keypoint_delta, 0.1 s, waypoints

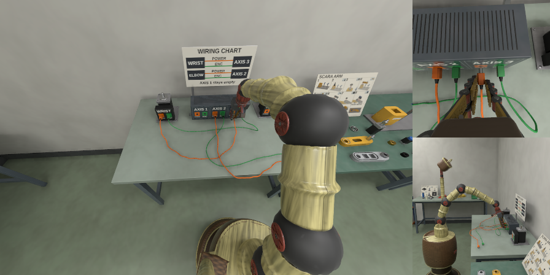R 182 629 648, -3 95 33, 100 0 7, 19. Camera 702, 0 80 60, 100 0 0

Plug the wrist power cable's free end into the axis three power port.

R499500504522501501484500498
